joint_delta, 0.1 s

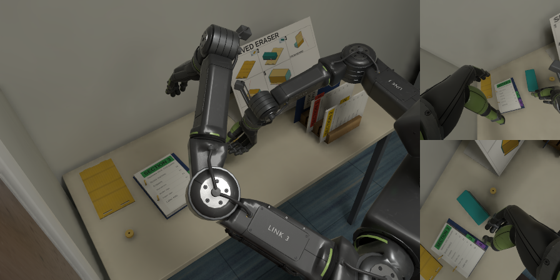R joints 101 21 -102 92 -101 69 -1, 573 0 924, 45 65 -62, 8 -71 -69, 13, tips 15 33 125, 21 61 126, 4 60 125, -12 61 121, -28 63 110. L joints 114 20 -74 71 -105 97 -132, 572 94 1179, 0 0 -100, -100 0 0, 96, tips 15 12 123, 21 -106 124, 4 -106 125, -13 -107 122, -28 -104 102. Torso joints 339. Base. Camera 43 564 1748, 51 -48 -72, -74 -67 -7

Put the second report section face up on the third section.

R556585490597489528388499t499500500i500500500m500500500r500500500l500500500 L500500500499500500500500
